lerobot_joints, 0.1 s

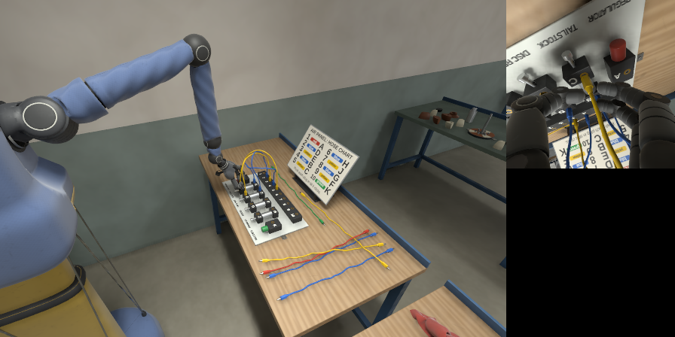R joints -33 113 -51 109 -8 -33 134, 232 -947 930, 5 -54 -84, 87 -39 31, 16, tips 0 -20 159, 15 19 160, -15 19 160. Torso joints 924. Base. Camera -890 -530 1847, 75 -33 -57, -42 -91 -2
{"j1.pos": -33.3, "j2.pos": 112.6, "j3.pos": -51.3, "j4.pos": 108.7, "j5.pos": -8.5, "j6.pos": -33.1, "j7.pos": 134.4, "grip.pos": 11, "thumb_x.pos": 0.0, "thumb_y.pos": -20.1, "thumb_z.pos": 158.9, "index_x.pos": 15.2, "index_y.pos": 18.8, "index_z.pos": 160.1, "middle_x.pos": -15.2, "middle_y.pos": 18.6, "middle_z.pos": 160.1, "t1.pos": 924.1, "forward.pos": 0.0, "left.pos": 0.0, "turn_left.pos": 0.0}

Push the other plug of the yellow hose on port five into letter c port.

{"j1.pos": -33.3, "j2.pos": 112.6, "j3.pos": -51.3, "j4.pos": 108.7, "j5.pos": -8.4, "j6.pos": -33.0, "j7.pos": 134.3, "grip.pos": 7, "thumb_x.pos": 0.0, "thumb_y.pos": -16.1, "thumb_z.pos": 158.9, "index_x.pos": 15.2, "index_y.pos": 14.8, "index_z.pos": 160.1, "middle_x.pos": -15.2, "middle_y.pos": 14.6, "middle_z.pos": 160.1, "t1.pos": 924.2, "forward.pos": 0.0, "left.pos": -0.1, "turn_left.pos": 0.0}
